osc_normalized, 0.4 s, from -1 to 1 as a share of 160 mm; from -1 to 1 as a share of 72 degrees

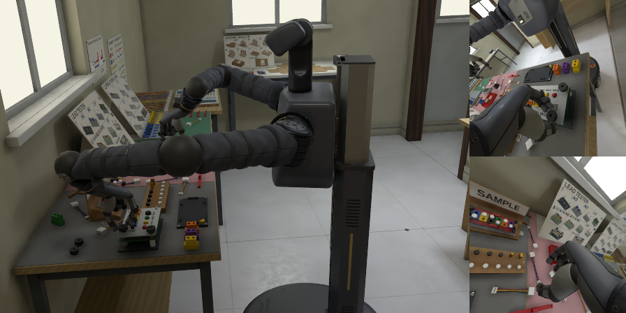R 487 -76 163, 0 0 -100, 97 -25 0, 29, tips 15 16 124, 15 78 126, 6 43 74, -10 40 66, -22 39 60. L 511 335 73, -1 1 -100, 61 79 0, 28, tips 15 -26 124, 24 -69 126, 6 -68 125, -10 -40 65, -21 -39 59. Base. Camera 10 1351 659, 17 -92 -35, -99 -17 -4

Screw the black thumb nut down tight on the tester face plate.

[0.000, 0.000, 0.000, 0.000, 0.000, 0.000, 0.39, 0.000, 0.000, 0.000, 0.000, 0.000, 0.000, 0.000, 0.000, 0.000, 0.000, 0.000, 0.000, 0.000, 0.000, 0.000, 0.002, 0.003, -0.004, 0.003, -0.001, 0.656, 0.50, 0.000, -0.015, 0.000, 0.000, 0.030, 0.001, 0.000, 0.014, 0.000, 0.000, 0.000, 0.000, 0.000, 0.000, 0.000, 0.000, 0.000, 0.000]
